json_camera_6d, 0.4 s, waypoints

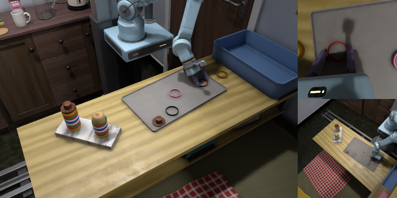R 235 -74 1188, 44 88 20, -73 47 -50, 54. Base. Camera 775, -2 -74 -68
{"arm": {"position": [0.235, -0.074, 1.188], "rotation": [0.532, -0.075, -0.844, -0.726, 0.472, -0.499], "gripper": 0.054}, "base": [0.000, 0.000, 0.000]}

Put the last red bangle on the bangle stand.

{"arm": {"position": [0.220, -0.084, 1.167], "rotation": [0.517, -0.066, -0.854, -0.744, 0.460, -0.486], "gripper": 0.050}, "base": [0.000, 0.000, 0.000]}
